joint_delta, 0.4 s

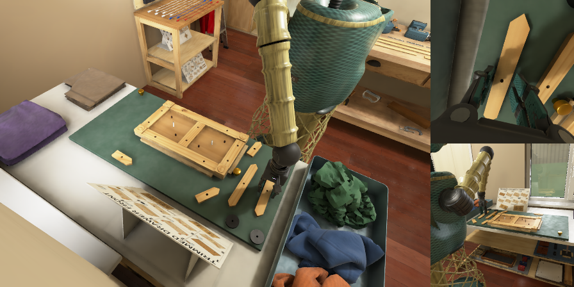R joints 126 -16 39 98 -38 -37 51, 618 223 50, -1 0 -100, 30 -95 0, 42. Torso joints 614. Base. Camera 1118 338 825, -50 -41 -76, -69 72 7

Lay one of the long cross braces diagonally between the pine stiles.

R476508508497456497531500 T501 B500500500
